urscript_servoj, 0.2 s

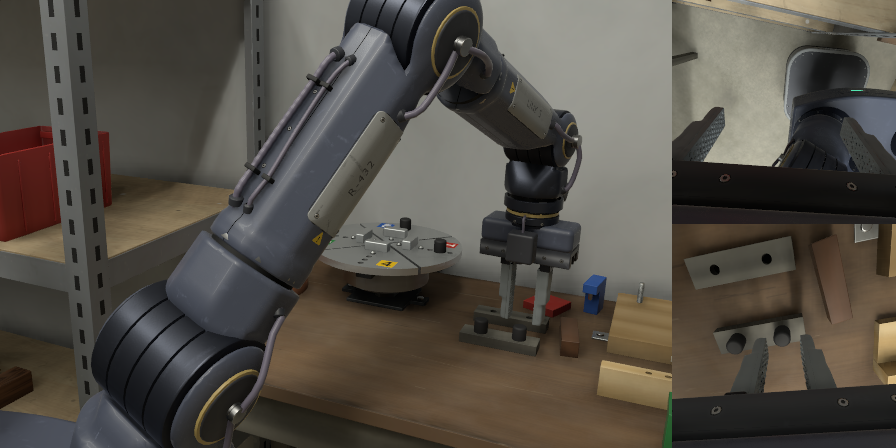R joints 17 27 -9 79 -15 66 -8, 478 -444 54, 0 0 -100, -20 -98 0, 30. L joints -21 -23 -2 108 -20 101 16, 230 266 251, 0 0 -100, 0 -100 0, 110. Torso joints 437. Base. Camera -397 -490 414, 91 31 -28, 33 -94 1
servoj([0.3042, 0.4784, -0.1535, 1.3757, -0.2661, 1.1560, -0.1446]) # right
rq_move(186) # right
servoj([-0.3582, -0.4067, -0.0284, 1.8877, -0.3479, 1.7680, 0.2827]) # left
rq_move(0) # left
set_torso([0.437])
set_base([0.000, 0.000, 0.0000])

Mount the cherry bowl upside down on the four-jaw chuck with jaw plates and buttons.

servoj([0.3038, 0.4794, -0.1543, 1.3769, -0.2671, 1.1542, -0.1423]) # right
set_base([0.000, 0.000, 0.0002])
